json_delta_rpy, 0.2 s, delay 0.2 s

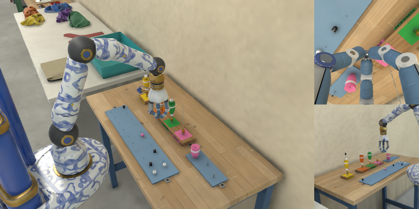R 470 -105 162, 0 0 -100, 99 -15 0, 7, tips 0 -12 146, 10 6 146, -10 6 146. Base. Camera -287 -910 979, 56 60 -57, 71 -71 -5

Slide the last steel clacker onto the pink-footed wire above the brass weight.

{"arm": {"position": {"x": 30.1, "y": -21.1, "z": 27.0}, "rotation": {"roll": 0.0, "pitch": 0.0, "yaw": 7.6}, "grip": 0.00}}
